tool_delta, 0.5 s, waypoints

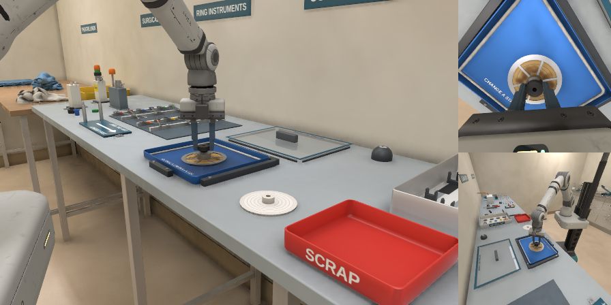R -70 250 897, -1 100 0, 100 1 2, 31. Camera 294, 0 29 96, 100 1 0

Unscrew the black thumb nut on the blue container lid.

R500500500500501407469
